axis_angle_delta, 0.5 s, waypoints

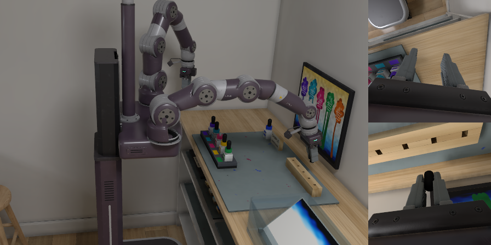R 686 -195 98, 29 0 -96, 0 100 0, 19. L 256 386 205, 0 0 -100, 45 89 0, 46. Base. Camera -152 -1610 898, 18 90 -40, 98 -18 4

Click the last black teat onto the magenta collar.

right position: -8.4 6.9 3.6; rotation: -0.03 1.00 -0.02 0.4; gripper: 0.0
left position: 0.0 0.0 0.0
